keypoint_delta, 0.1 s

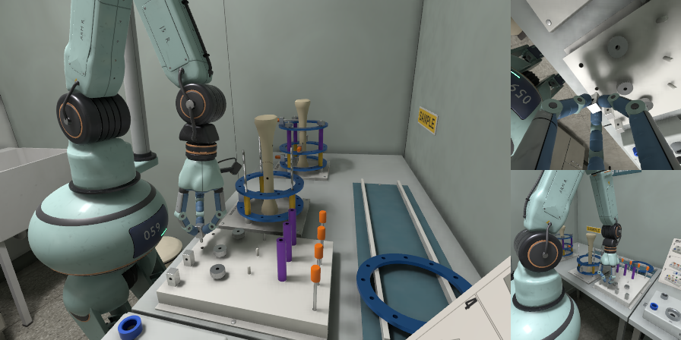R -133 297 512, -12 99 -7, 23 -4 -97, 13, tips 0 -16 146, 11 6 145, -13 8 146. Base. Camera 349, -2 33 94, 100 6 0

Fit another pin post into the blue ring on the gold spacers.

R499454515503500487497500512t500507497i495496497m507492495 B500500500
